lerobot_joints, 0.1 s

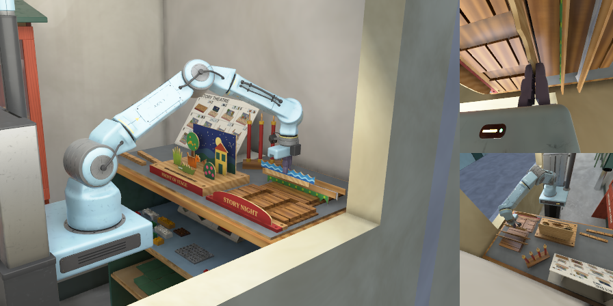R joints -3 56 -36 70 12 75 34, 678 -164 111, 1 0 -100, 100 -1 1, 3. Torso joints 586. Camera -467 -1150 603, 64 71 -28, 75 -67 1
{"j1.pos": -2.7, "j2.pos": 56.2, "j3.pos": -35.9, "j4.pos": 70.0, "j5.pos": 12.4, "j6.pos": 74.8, "j7.pos": 34.4, "grip.pos": 4, "t1.pos": 585.9}

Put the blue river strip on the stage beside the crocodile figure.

{"j1.pos": -4.7, "j2.pos": 51.3, "j3.pos": -37.1, "j4.pos": 71.1, "j5.pos": 9.1, "j6.pos": 78.8, "j7.pos": 34.6, "grip.pos": 0, "t1.pos": 585.9}
